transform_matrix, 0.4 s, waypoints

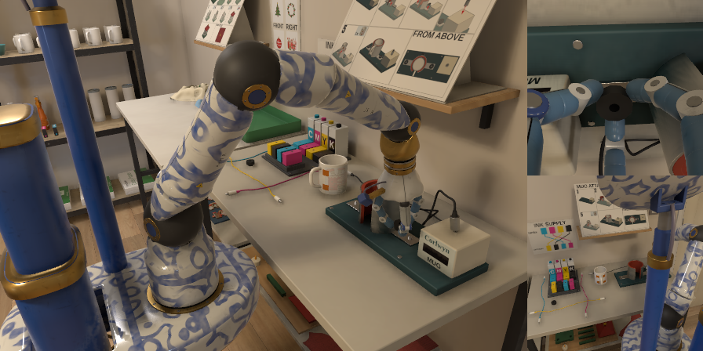R 511 -140 77, 18 6 -98, 50 85 14, 24, tips 0 -20 146, 17 9 146, -18 10 146. Base. Camera -66 -675 561, 39 82 -43, 89 -46 -6
matrix: -0.847 0.499 0.181 0.511 0.516 0.855 0.058 -0.140 -0.125 0.142 -0.982 0.077; gripper: 0.024; thumb: 0.000 -0.020 0.146; index: 0.017 0.009 0.146; middle: -0.018 0.010 0.146
base: 0.000 0.000 0.000

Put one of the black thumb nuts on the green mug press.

matrix: -0.846 0.499 0.188 0.541 0.517 0.854 0.056 -0.140 -0.133 0.145 -0.981 0.074; gripper: 0.009; thumb: 0.000 -0.014 0.144; index: 0.008 0.005 0.142; middle: -0.009 0.005 0.142
